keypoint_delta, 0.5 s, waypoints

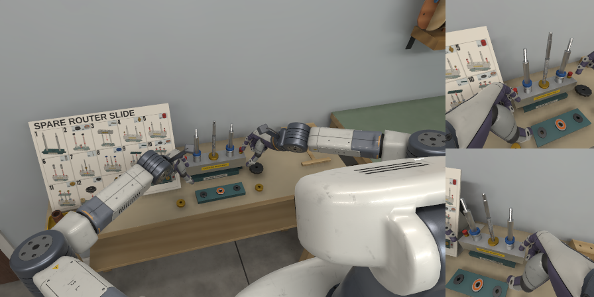R 108 764 758, -49 87 -8, -17 0 99, 39, tips 15 10 124, 15 84 126, 6 43 73, -10 40 65, -21 39 59. L -85 781 691, 46 88 13, 28 0 -96, 40, tips 15 -9 125, 16 -84 126, 6 -44 73, -10 -40 65, -21 -39 59. Base. Camera 890, 2 70 72, 100 -4 0

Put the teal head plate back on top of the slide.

R500565459513501487501502493t500498500i500502500m500500501r500500501l500500501 L519551474499500492500500502t500501500i500499500m500500501r500500501l501501500 B500500500
